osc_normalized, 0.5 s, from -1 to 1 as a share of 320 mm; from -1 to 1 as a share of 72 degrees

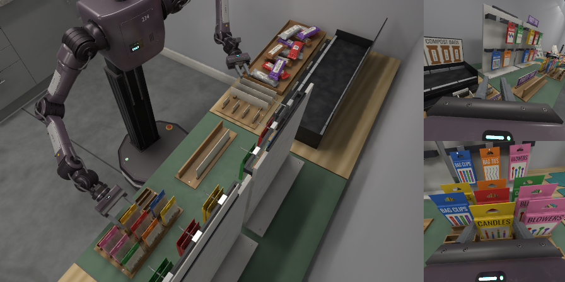R 567 -472 87, 89 16 -43, 18 -98 0, 76. L 434 325 179, 86 -50 -6, -50 -87 0, 26. Base. Camera 1084 -567 1153, -41 42 -81, 72 69 0

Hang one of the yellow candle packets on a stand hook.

[-0.006, 0.033, 0.114, 0.000, 0.000, 0.000, -0.33, 0.000, 0.000, 0.000, 0.000, 0.000, 0.000, 0.53, 0.000, 0.000, 0.000]
